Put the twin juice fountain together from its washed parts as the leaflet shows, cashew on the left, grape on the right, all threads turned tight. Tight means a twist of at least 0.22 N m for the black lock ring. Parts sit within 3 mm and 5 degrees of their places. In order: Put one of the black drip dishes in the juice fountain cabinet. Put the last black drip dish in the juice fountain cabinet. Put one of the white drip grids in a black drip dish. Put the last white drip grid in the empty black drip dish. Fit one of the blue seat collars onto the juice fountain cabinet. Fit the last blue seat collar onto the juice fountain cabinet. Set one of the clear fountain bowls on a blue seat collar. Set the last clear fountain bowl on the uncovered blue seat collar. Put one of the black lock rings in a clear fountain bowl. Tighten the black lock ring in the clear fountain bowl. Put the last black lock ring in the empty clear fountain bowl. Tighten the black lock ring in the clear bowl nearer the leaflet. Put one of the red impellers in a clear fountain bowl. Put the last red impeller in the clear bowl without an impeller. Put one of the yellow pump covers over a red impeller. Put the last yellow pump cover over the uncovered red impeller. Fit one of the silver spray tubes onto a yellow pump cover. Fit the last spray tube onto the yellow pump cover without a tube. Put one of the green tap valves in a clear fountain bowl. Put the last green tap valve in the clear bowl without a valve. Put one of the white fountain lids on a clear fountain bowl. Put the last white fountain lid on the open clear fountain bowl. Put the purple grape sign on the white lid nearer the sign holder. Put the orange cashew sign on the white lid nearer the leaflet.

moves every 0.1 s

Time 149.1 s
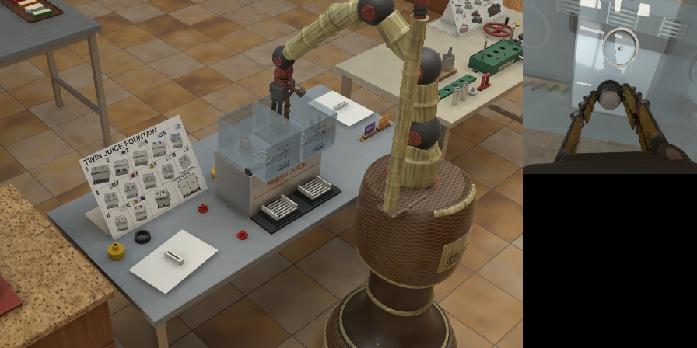C536 R523837788500600501437501422053e591700743

R501499499499549501500
R501499499499548501500
R501499499499548501500
R501499499499544501510
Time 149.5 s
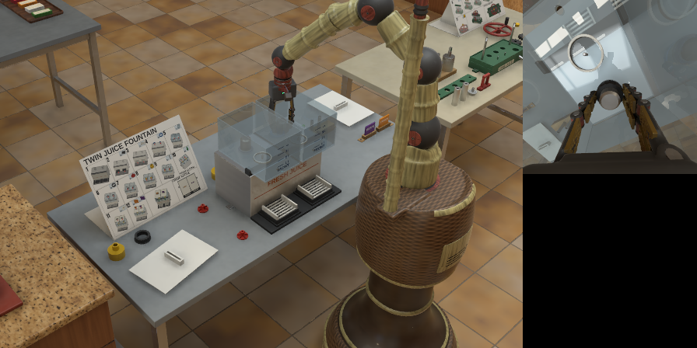C536 R523837788501600501402501482053e591700743

R501499499499527501507
hold
hold
hold
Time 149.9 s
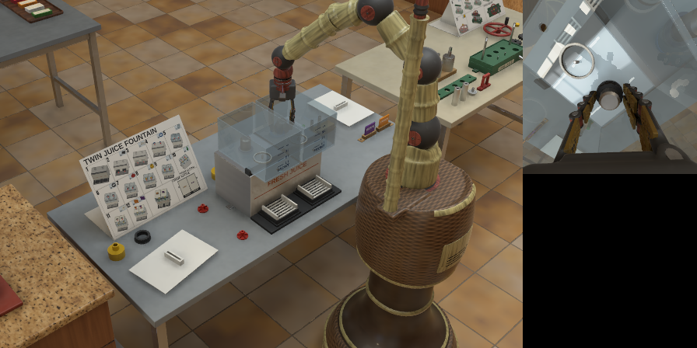C536 R523837788501600500400501498059e591701743

hold
R502498501500495501500
R502498501500478501500
R501498500500461500500
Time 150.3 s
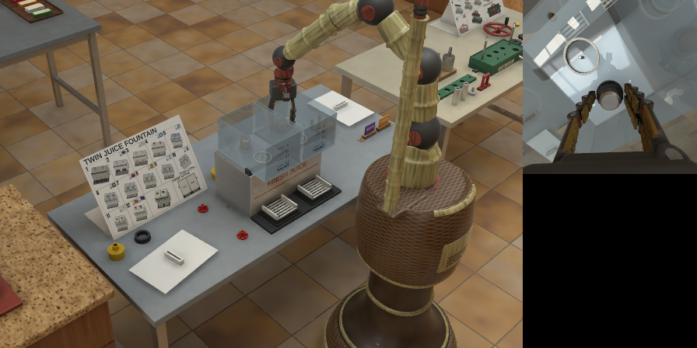C536 R523837788500600500403500476060e591700743

R501498500501453500500
R501498500501451500500
R501498499500451500500
R501498500500452500500
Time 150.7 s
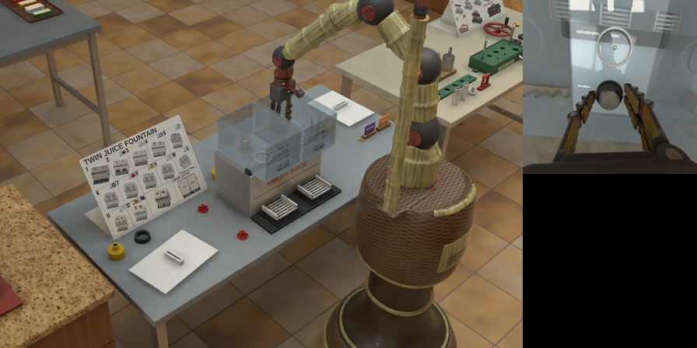C536 R523837788500600500443500418060e591700743

R501499500500452500500
R502499500500452500500
R502498500500451500500
R502498500500456500486
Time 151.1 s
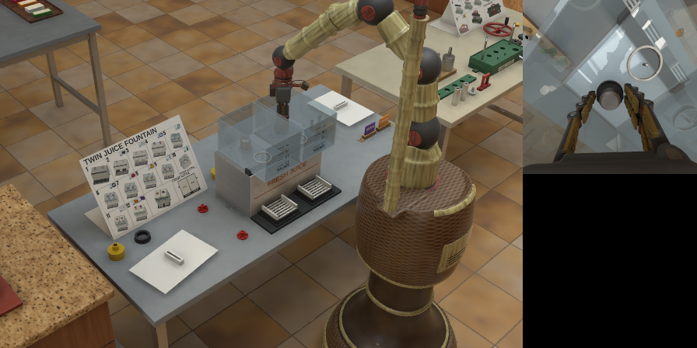C536 R523837788500600499512500401060e591700743

R501498500500474500500
R501499500500491500500
hold
hold
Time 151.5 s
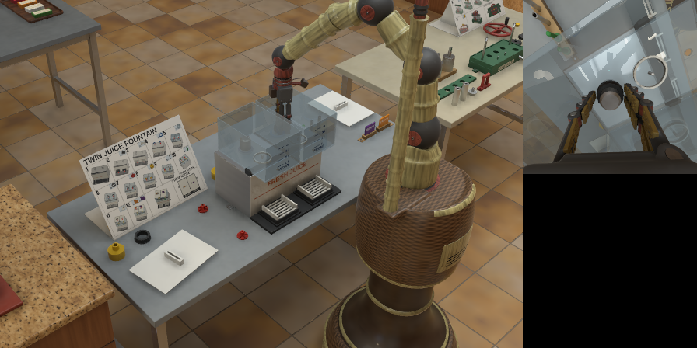C536 R523837788500600499526499404057e591701743

hold
hold
hold
R501499500501505500500
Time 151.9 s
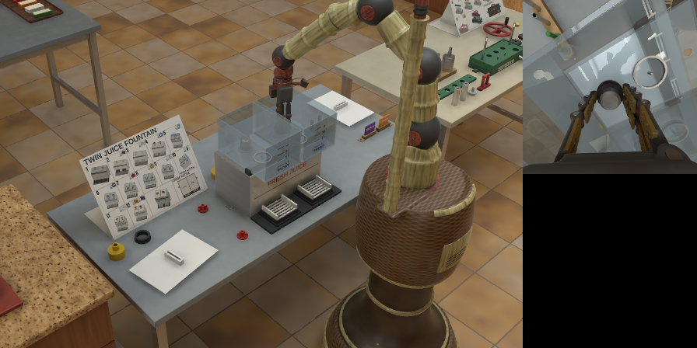C536 R523837788500600499526499403053e591701743

R501499500501523500490
R501499500501541501500
R501499500501549501500
R501499500500551500500
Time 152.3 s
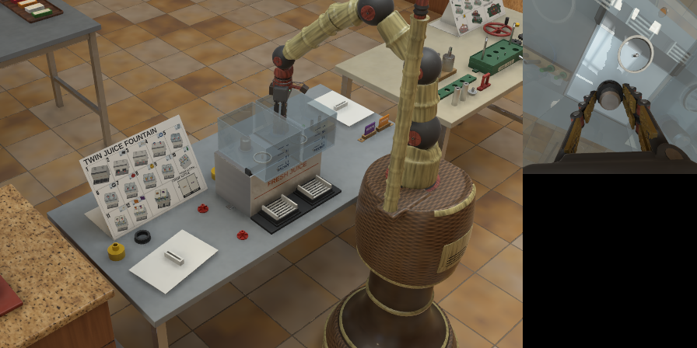C536 R523837788500600499467500406053e591701743

R501499500500551500500
R501499500500551500500
R501499499501551500500
R501499499501546500500
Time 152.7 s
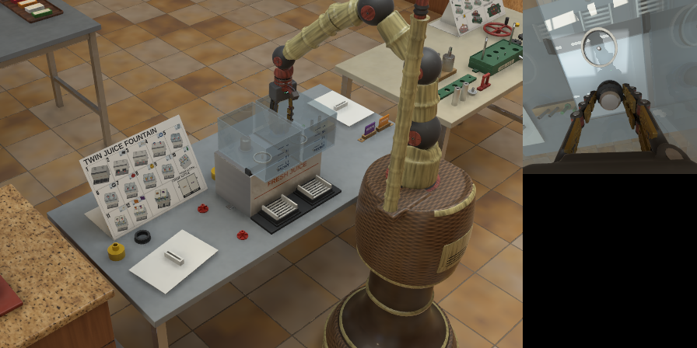C536 R523837788500600500411500454053e591701743

R501499499500527500500
R501499499500509500500
hold
hold
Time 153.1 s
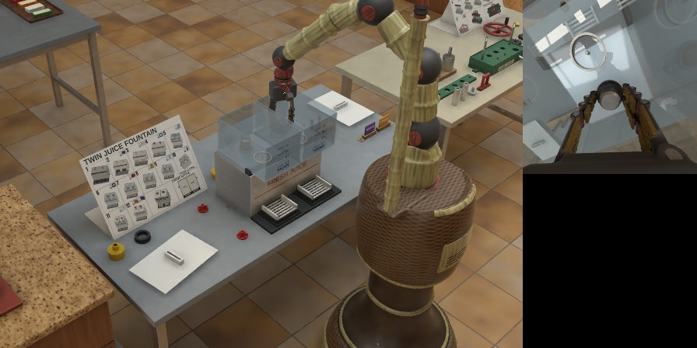C536 R523837788500600500405500469053e591701743

R501499499500505500500
R501499499500509500500
R501499499500507500500
hold
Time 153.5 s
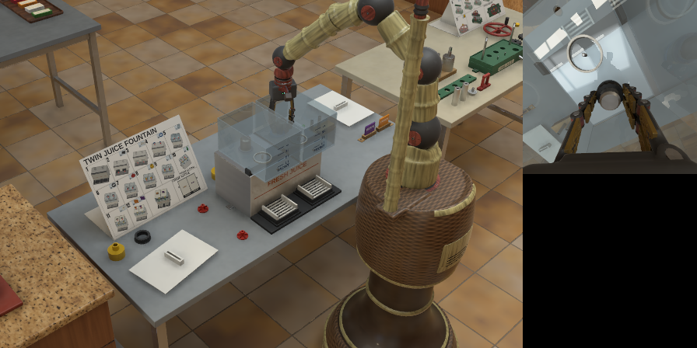C536 R523837788500600500403500476053e591701743

hold
R501498500500500500500
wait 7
R502498500500500500510
R502498500500500500508
hold
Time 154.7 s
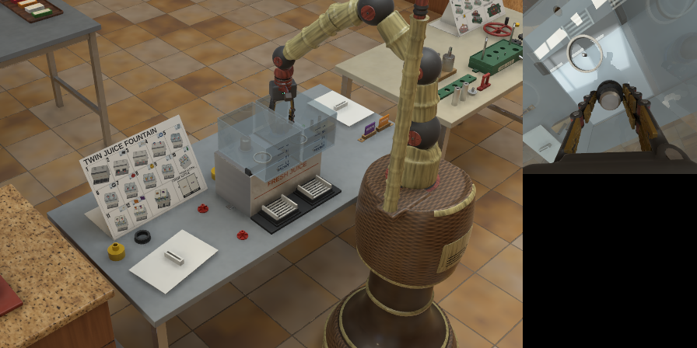C536 R523837788500600500403500476056e591700743

hold
hold
R501499500
hold
hold
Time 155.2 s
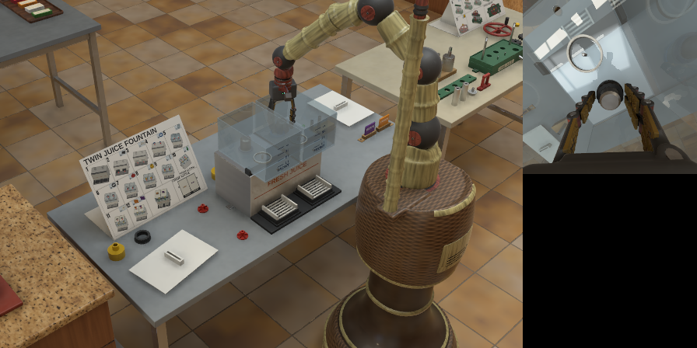C536 R523837788500600500403500476061e591701743

R502496499
R501488499500501500500
R501476499
R501459500
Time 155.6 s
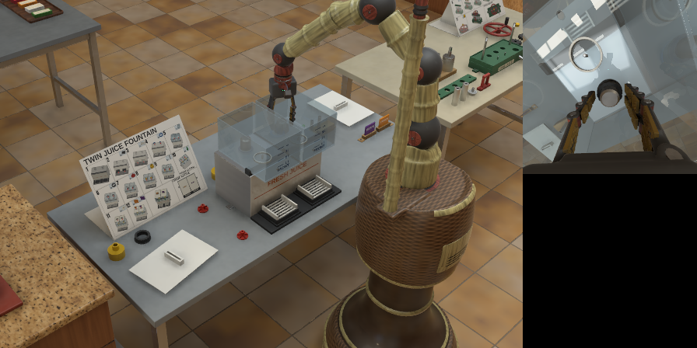C536 R523832788500600500403500477061e593699741

R502446500
R501438500
R500436499500499500500
R493439495500497500500
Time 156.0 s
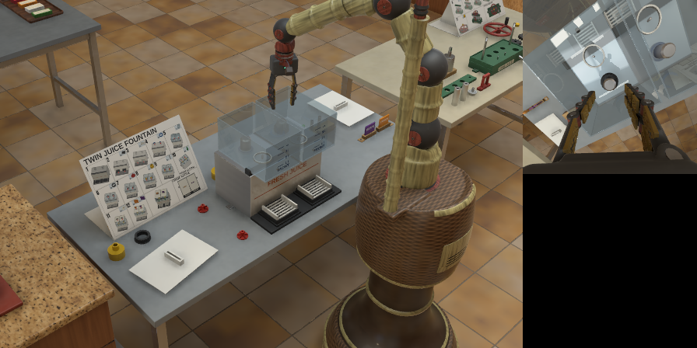C536 R523808788499600501403500476061e602692735

R484446488500493500513
R469466476499487499500
R456486466499482499500
R449500462500479499500
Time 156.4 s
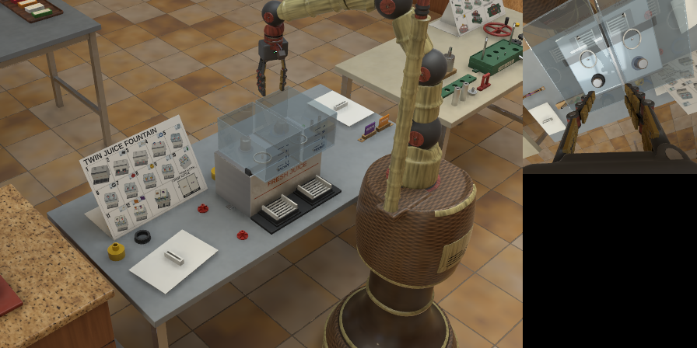C536 R511793778500600500408500460064e599691732

R448504462500478500500
R449506461499478501500
R450506461499479501500
R450506462499479501500
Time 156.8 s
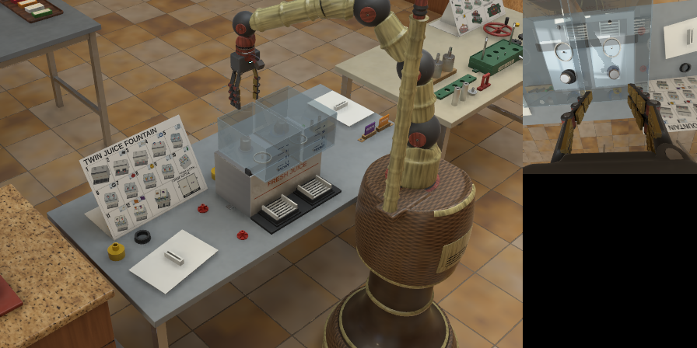C536 R488795762501600500426501433074e584696731

R449507462499478501500
R449507461500478501500
R451509462500479501500
R456518466499481502500
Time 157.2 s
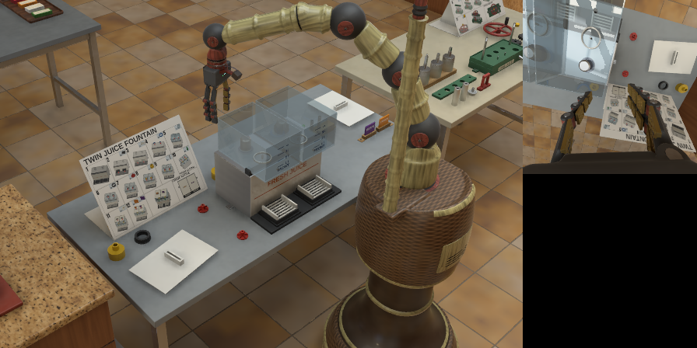C536 R466799746501600501450501413074e567706727

R463531471499484501500
R471545478499488501500
R477553482500490502500
R483552486500492502500
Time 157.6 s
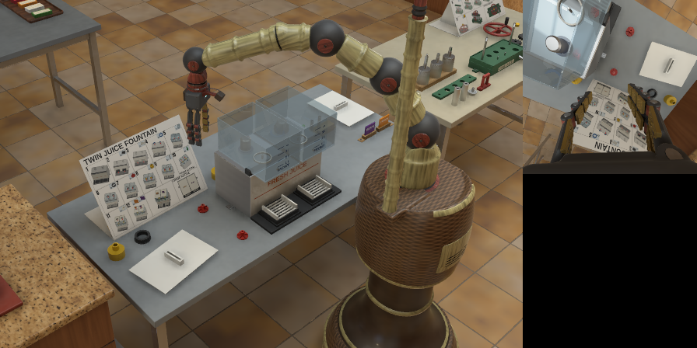C536 R452817736501600500468500405074e553718724

R486544488500493501500
R490532491499495501500
R494521494499497501500
R498509497
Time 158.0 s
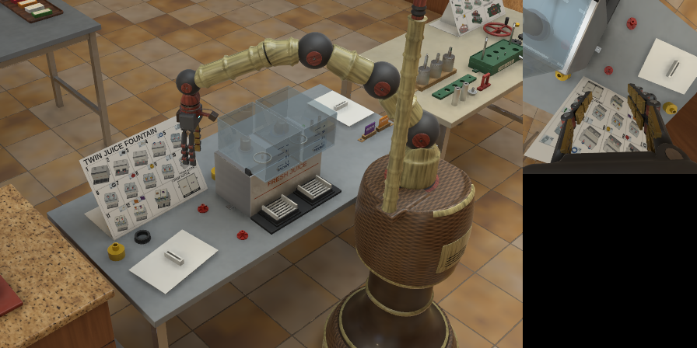C536 R447831732501600499475500403074e546727723

R501502499500499501500
hold
hold
hold
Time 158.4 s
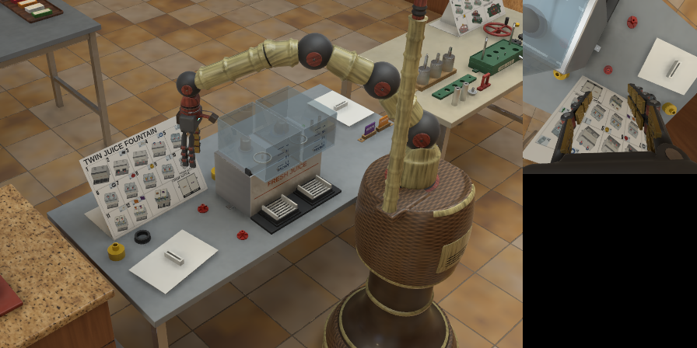C536 R447832731500600499476499403074e546727723

B500505500
B500514500
B500523500
B499531500
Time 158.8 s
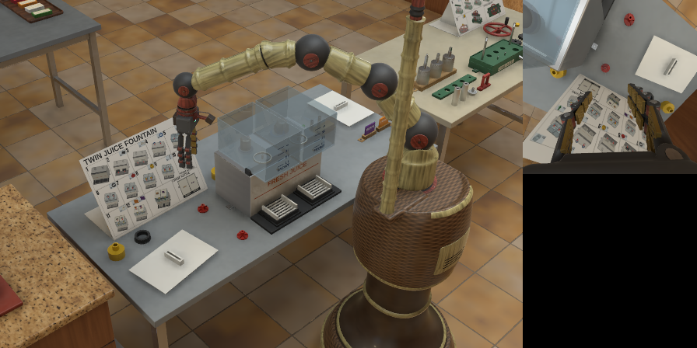C536 R443832728500600499476499403074e542727719

B499539500
B500546500
B500550500
B499553500
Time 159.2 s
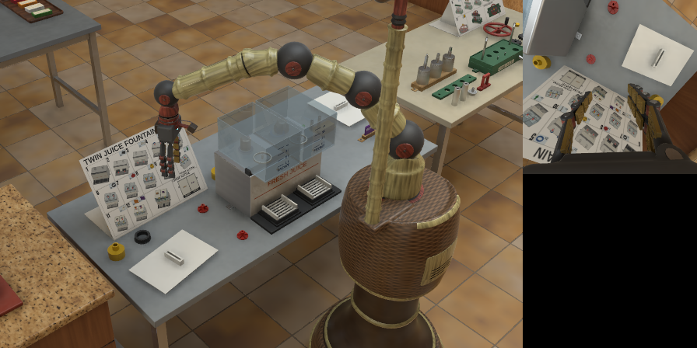C536 R428833715500600499476499403074e528727706

B499553500
B499552500
B499549500
R502498501 B499544500
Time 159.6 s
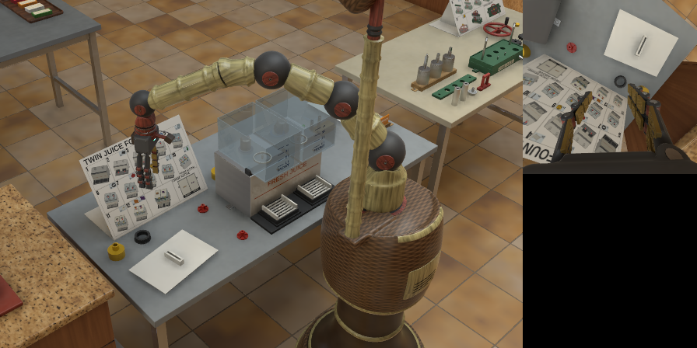C536 R412832700500600500476500403074e512727691

B500537501
B500529501
B500521500
B500511500
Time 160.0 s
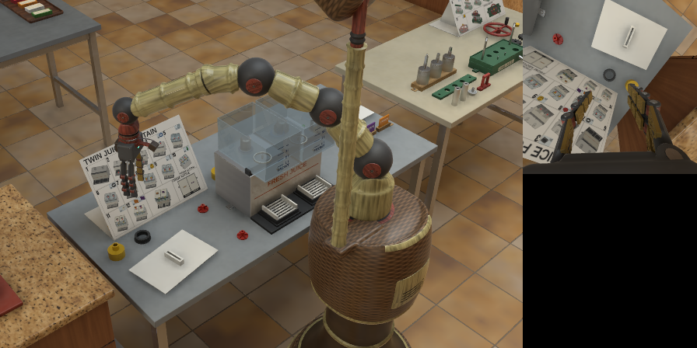C536 R403833691500600500476500403074e503727683

hold
hold
hold
hold
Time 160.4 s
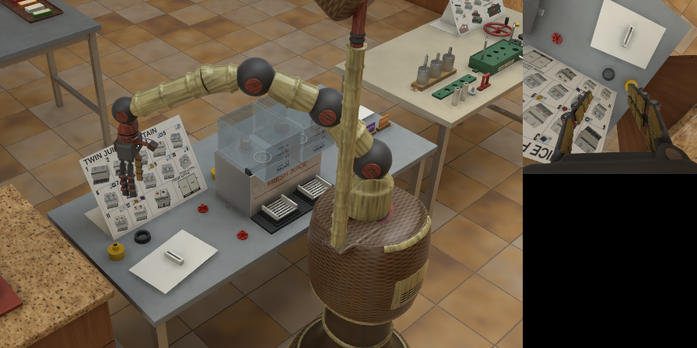C536 R402832691500600499476499403074e502727682

hold
hold
hold
R502499500
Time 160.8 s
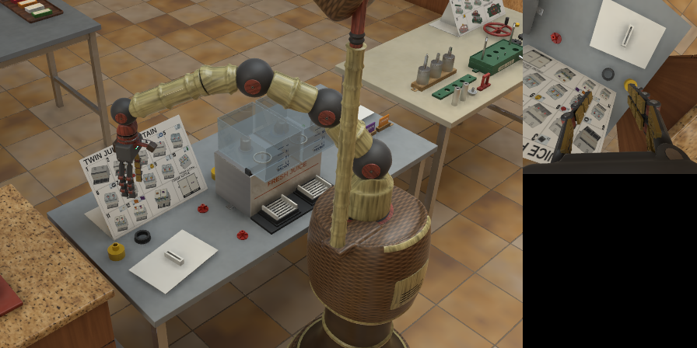C536 R402833690500600499476500403074e502727682

R502508500
R502521500
R502537500
R502549501
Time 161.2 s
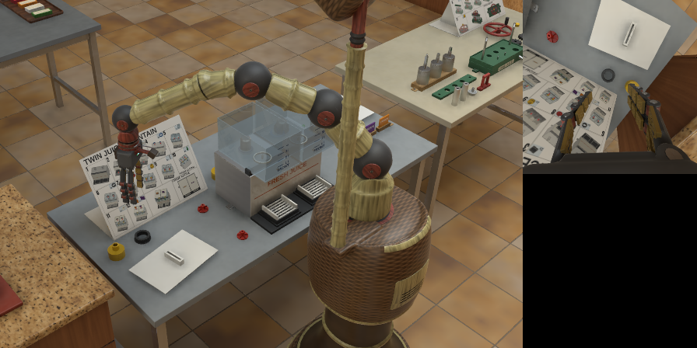C536 R402842691500600499476499403074e499731682

R503558501
R503559501
R504554501501500501500
R503545501
